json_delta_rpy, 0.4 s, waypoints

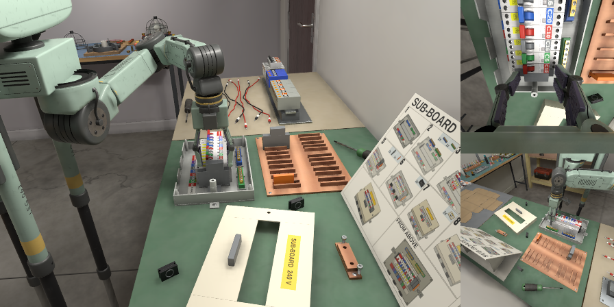R 540 0 89, 0 0 -100, 100 0 0, 63. Base. Camera 587 -812 527, -1 88 -47, 100 -3 -6

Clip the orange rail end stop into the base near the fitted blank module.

{"arm": {"position": {"x": 65.0, "y": -11.2, "z": 37.5}, "rotation": {"roll": 0.0, "pitch": 0.1, "yaw": 0.0}, "grip": 0.56}}
